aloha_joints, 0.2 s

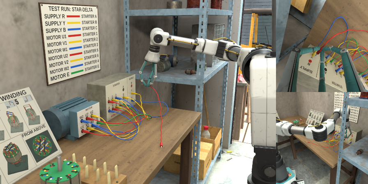R joints 97 68 -80 92 85 -89 -68, 649 -505 155, 22 -1 -98, -3 100 -1, 6, tips 0 -15 199, 7 3 197, -5 4 198. Torso joints 275. Base. Camera 74 900 533, 40 -88 -27, -91 -41 -1
[1.685, 1.185, -1.395, 1.599, 1.478, -1.559, -1.193, 0.04, 0.000, -0.015, 0.199, 0.007, 0.003, 0.197, -0.005, 0.004, 0.198, 0.275, 0.000, 0.000, 0.000]

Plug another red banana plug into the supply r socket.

[1.694, 1.100, -1.432, 1.464, 1.462, -1.508, -1.312, 0.02, 0.001, 0.005, 0.192, -0.003, -0.010, 0.191, 0.003, -0.012, 0.192, 0.274, 0.000, 0.000, 0.000]
